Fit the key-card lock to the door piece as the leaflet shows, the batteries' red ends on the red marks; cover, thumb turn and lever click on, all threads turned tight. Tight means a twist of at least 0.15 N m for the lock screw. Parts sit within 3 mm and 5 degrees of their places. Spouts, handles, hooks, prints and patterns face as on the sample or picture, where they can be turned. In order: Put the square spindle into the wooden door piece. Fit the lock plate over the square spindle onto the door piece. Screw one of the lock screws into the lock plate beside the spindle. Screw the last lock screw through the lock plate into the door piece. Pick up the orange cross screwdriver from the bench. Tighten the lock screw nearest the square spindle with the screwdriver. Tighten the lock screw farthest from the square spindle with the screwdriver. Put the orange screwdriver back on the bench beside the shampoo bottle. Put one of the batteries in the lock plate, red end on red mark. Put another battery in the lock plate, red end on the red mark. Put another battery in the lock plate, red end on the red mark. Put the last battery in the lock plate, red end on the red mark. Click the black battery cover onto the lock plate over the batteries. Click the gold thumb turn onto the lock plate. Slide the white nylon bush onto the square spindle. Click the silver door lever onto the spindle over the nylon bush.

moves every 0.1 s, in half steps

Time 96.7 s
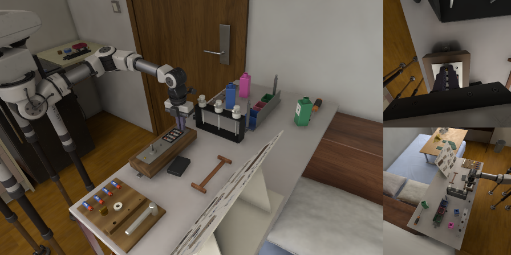C536 R479655461500600500581500441007e405591511

R500504500500616500500e499524506
R500504502500618500500
R500504502500616502500
R500504502500616502500
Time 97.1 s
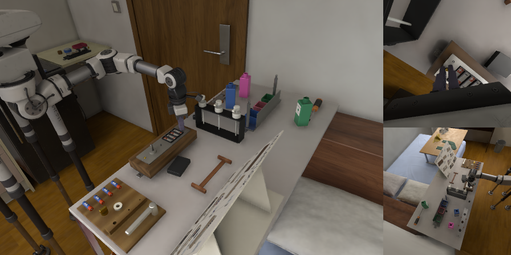C536 R479655461500600500514500401007e405594512

R500504500500616500500
R500502502500616500500
R500502502500616500500
R500502502500616502500
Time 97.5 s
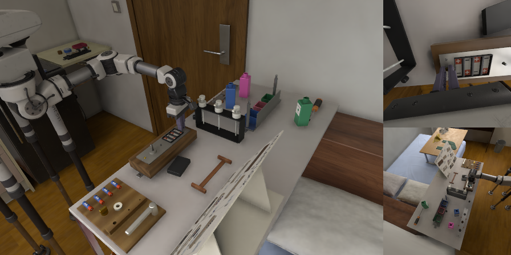C536 R479655461500600500440500420007e405596512

R500502502500618502500
R500502502500616500500
R500502502500616500500
R500502502500616500500
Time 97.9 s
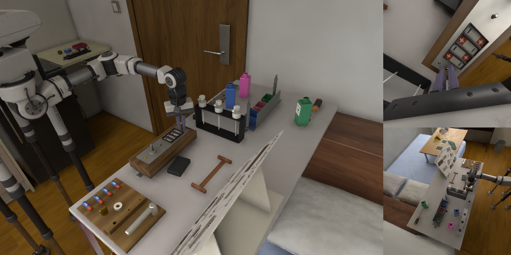C536 R479655461500600500401500488007e405597512

R500502502500616500500
R500502502502616500500e502516500
R500502502502616500500
R500502502500616500500
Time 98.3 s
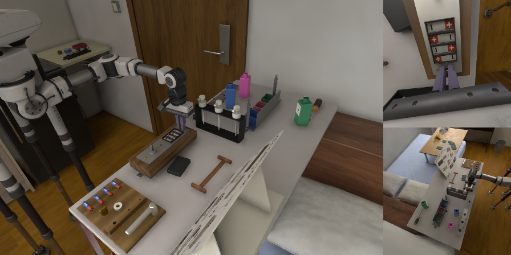C536 R480655461500600500416500554007e405599512

R500502502500616502500
R500502502502616500500
R500502502502616500500
R500502502500612500500
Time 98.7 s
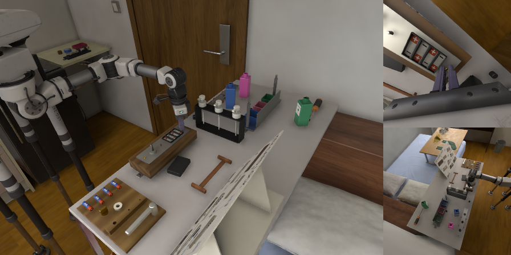C536 R480655461501600500490500599007e405600512

R500502502500594502500
R500502502502570500500
R500502502502538500500
R500502502500514500500
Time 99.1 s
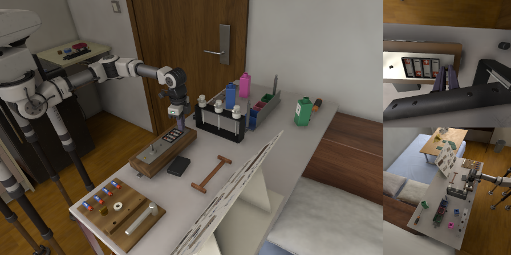C536 R480655461500600500540500592007e405600512

hold
hold
R500502502500500500510
R500502502500498500506
hold
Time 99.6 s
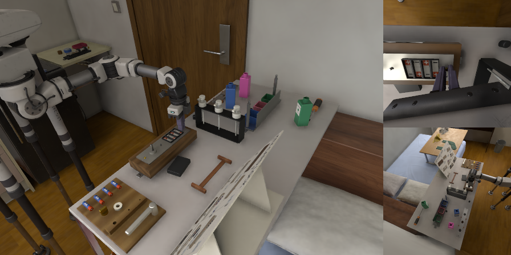C536 R480655461500600500541500591007e405600512

hold
hold
hold
R500500500500496500500
R500498498500478500500
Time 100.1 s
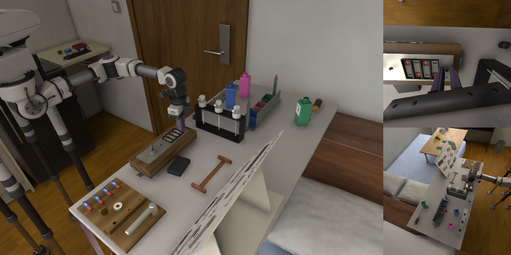C536 R479655461500600500540500592013e405601512

R500498498500452500500
R502498500500420500500
R502498500500396500500
R502500500500384500500
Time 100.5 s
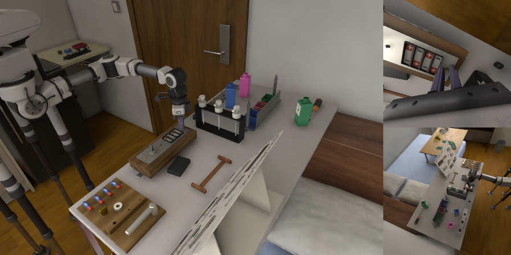C536 R480655461500600500502500600013e405599512

R500500500500382500500e502502498
R500500502500382500500
R500500500500380500500
R500500500500380500500
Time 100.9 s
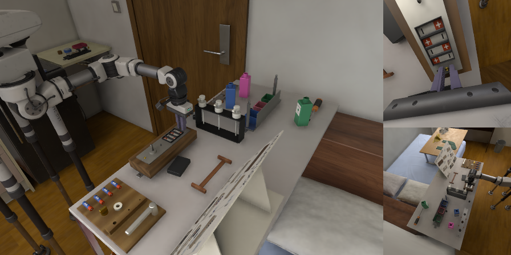C536 R480655461500600500422500563013e405599512

R500500500500380500500
R500500500500382500500
R500500500500382500500
R500500500500380500500
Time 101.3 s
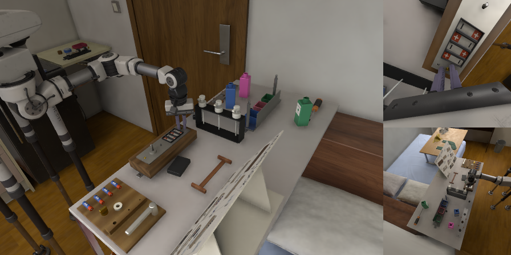C536 R480655461500600500401500486013e405598512

R500500500500380498500
R500500500500380498500
R500500500500382500500
R500500500500380500500
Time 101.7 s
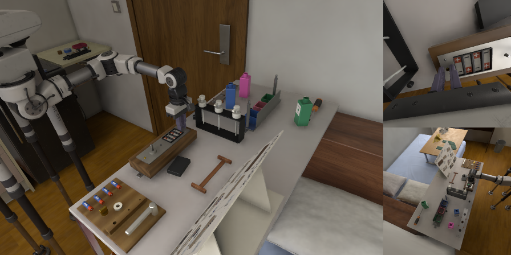C536 R480655461500600500443500418013e405596512

R500500500500380500500
R500500500500380500500
R500500500500382500500
R500500500500382500500
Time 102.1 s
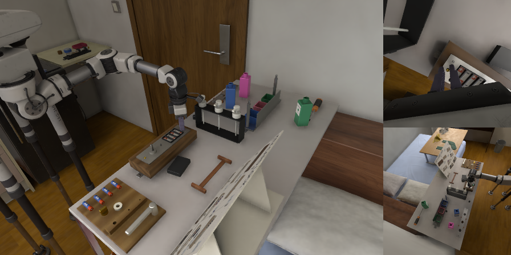C536 R480655461500600500522500402013e405593511

R500500500500382498500
R500500500500380498500e498492500
R500500498500380500500
R500500500500380500500
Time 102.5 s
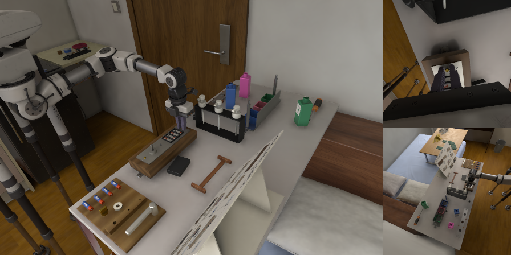C536 R480655461500600500580500440013e405591511

R500498500500382500500
R498500498500382500500
R498500496500384500487
R498500498500402500500
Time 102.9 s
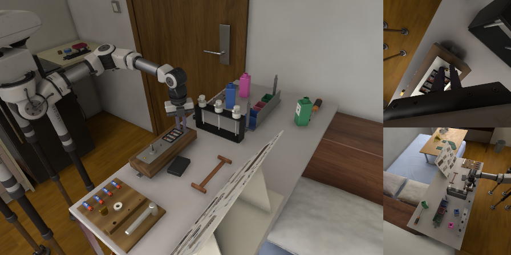C536 R480655461500600500596500527013e404588510

R498500498500432500500
R500500496498484500500
R500500496498532500500
R500500498498578500500
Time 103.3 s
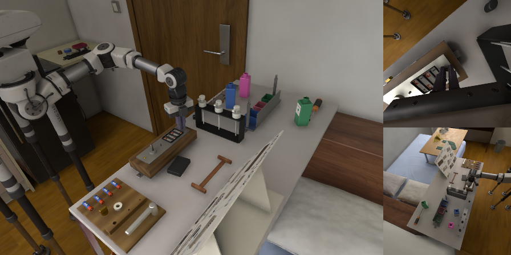C536 R479655461500600500589500545008e404587510

R500500498500606500500e502520504
R500500498500620500500
R500500498500622500500
R500500498500622500500
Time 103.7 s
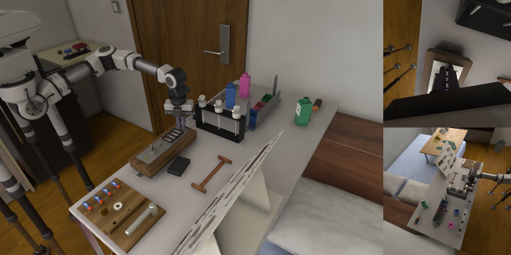C536 R479655461500600500596500473007e404590511

R500500498500622500500
R500500498500622502500
R498500498500622502500
R498500498500622502500
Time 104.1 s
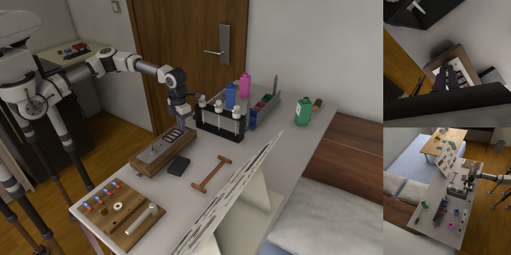C536 R480655461500600500554500416007e405592511

R498500498500622500500
R498500498500622500500e502518502
R498500500500622502500
R498500500500622502500
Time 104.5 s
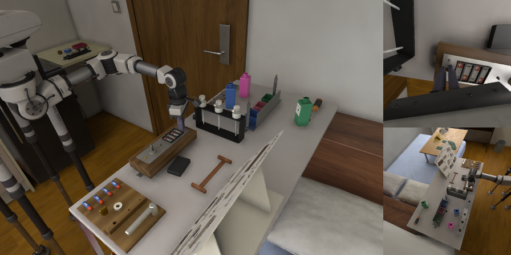C536 R480655461501600500465500406007e405595512

R498500500500622502500
R498500500500620502500
R498500500500620502500
R500500500500620502500
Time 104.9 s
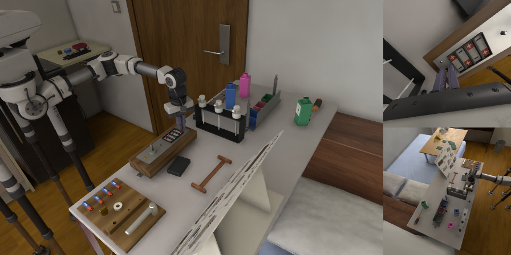C536 R480655461500600500407500463007e405597512

R500500500500620500500
R500500500500620500500
R500500500500620500500
R500500500500620500500
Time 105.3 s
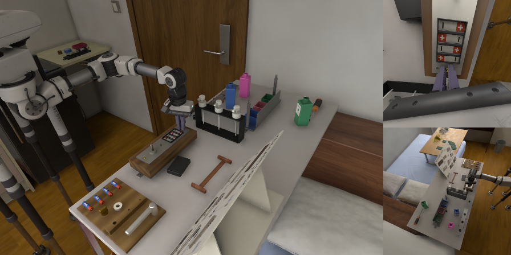C536 R479655461500600500410500543007e405598512

R500500500500620500500e502514500
R500500500500620500500
R500500500500620500500
R502500500500620500500
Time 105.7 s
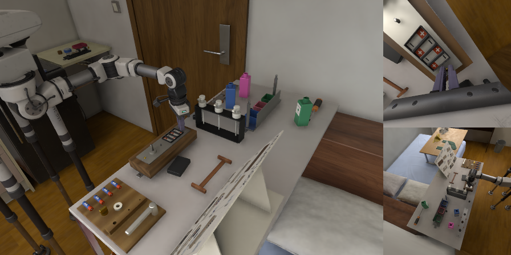C536 R479655461500600500460500592007e405600512

R502500500500616500500
R502500500500596500500
R502500500500572500500
R502500500500540500500
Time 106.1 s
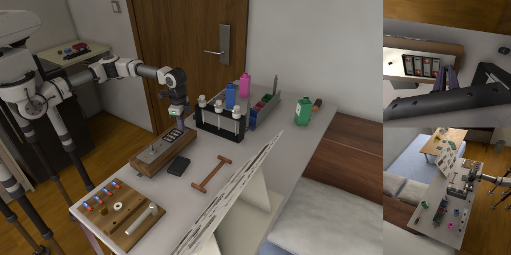C536 R479655461500600500531500595007e405601512

hold
hold
hold
R502500498500500500510
R502500498500500500506
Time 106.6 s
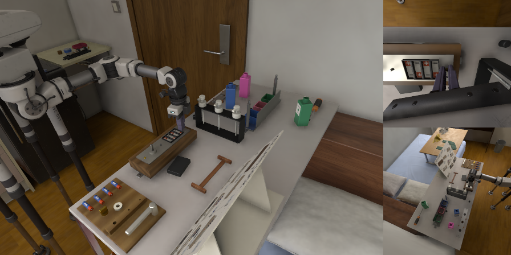C536 R479655461500600500542500591007e405601512

hold
R500500498
R498500496500486500500
R498500496500464500500
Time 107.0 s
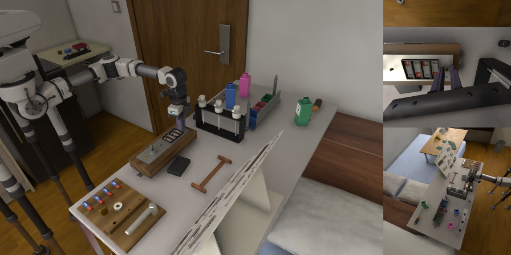C536 R480655461500600500540500591013e405601512

R500500500500434500500
R502500500500406498500
R502500500500388498500
R502500500500380500500
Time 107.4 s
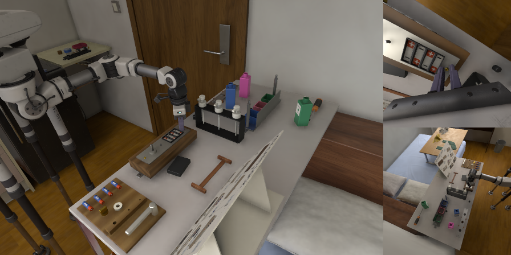C536 R480655461500600500484500599013e405599512

R500500502498380500500e500500500
R500500500498380500500
R500500500500380500500
R500498500500380500500
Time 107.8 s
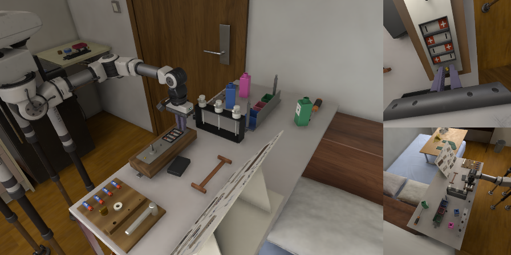C536 R480655461500600500417500555013e405599512

R500500500500380500500
R500500500500380500500
R500500500500380500500
R500500500500382500500e498498502
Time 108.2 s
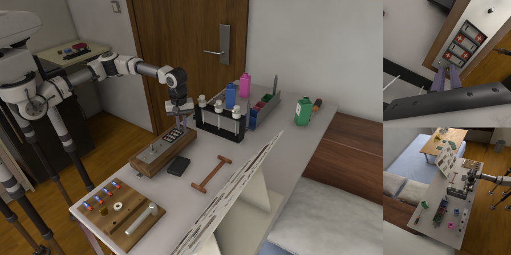C536 R480655461500600500401500486013e405597512

R500500500500382500500
R500500500500380500500
R500500500500380500500
R500500500500380500500
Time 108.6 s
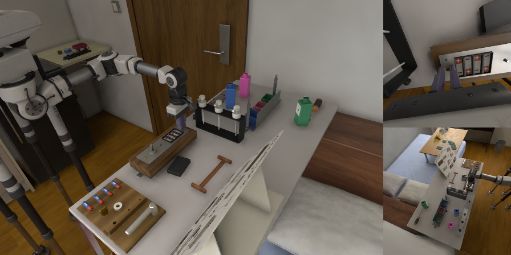C536 R480655461500600500451500413013e405596512

R500500500500380500500
R500500500500380500500
R500500500500380500500
R500500500500380500500
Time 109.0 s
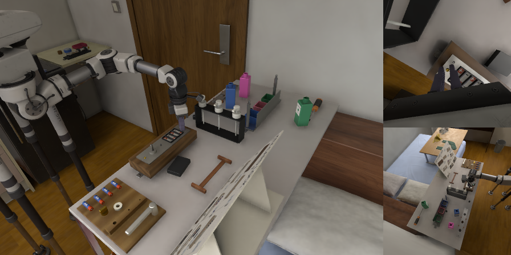C536 R480655461500600499521500402013e405593511

R500500500502382500500e500492498
R500500498500382500500
R500500498500380500500
R500500500500380500500
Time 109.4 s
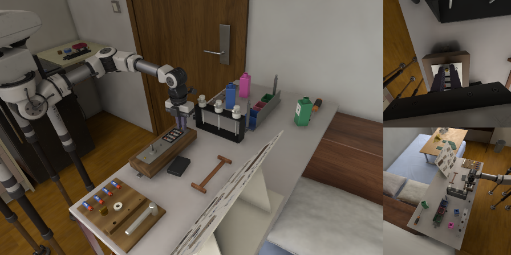C536 R480655461500600500586500448013e405592511

R498498500500380500500
R498500498500380500500
R498500498500392500487
R500500498500414500500
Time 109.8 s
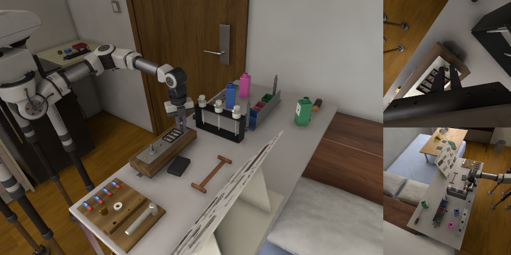C536 R479655461500600500593500536013e404588511

R500500496500458500500
R500500498500508500500
R500500498500558500500
R500500498500594500500
